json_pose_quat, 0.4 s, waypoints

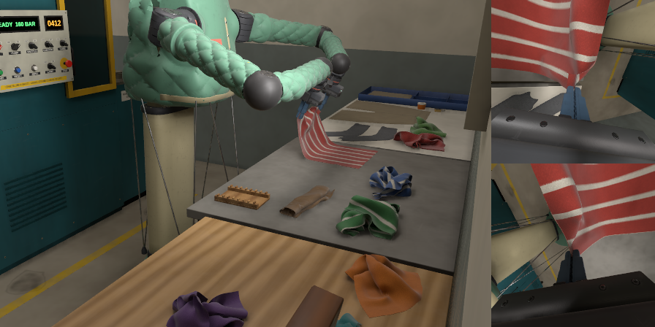R 480 91 973, -37 0 -93, 93 0 -37, 2. L 478 315 972, -36 0 -93, -93 0 36, 2. Base. Camera 1228 -1631 1393, -48 82 -32, 86 51 2
{"right": {"position": [0.480, 0.091, 0.973], "rotation": [0.133, -0.693, -0.696, 0.133], "gripper": 0.002}, "left": {"position": [0.478, 0.315, 0.972], "rotation": [0.131, 0.694, -0.696, -0.127], "gripper": 0.002}, "base": [0.000, 0.000, 0.000]}

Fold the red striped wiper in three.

{"right": {"position": [0.450, 0.090, 0.942], "rotation": [0.154, -0.689, -0.691, 0.156], "gripper": 0.000}, "left": {"position": [0.449, 0.315, 0.940], "rotation": [0.153, 0.690, -0.691, -0.149], "gripper": 0.001}}
